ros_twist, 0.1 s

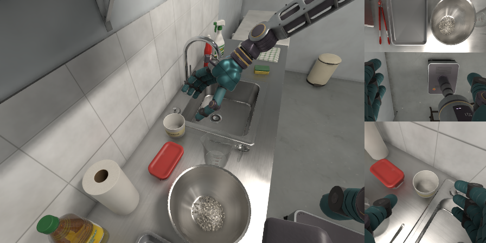R 1014 -198 185, 57 41 -71, 58 -82 -1, 137, tips 0 -84 232, 37 82 235, 0 82 235, -37 82 235. L 657 317 458, 0 0 -100, 0 -100 0, 202, tips 0 120 232, 37 -117 234, 0 -117 234, -37 -117 234. Camera 797 333 704, 32 -58 -75, -91 -42 -7

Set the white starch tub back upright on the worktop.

finished: true
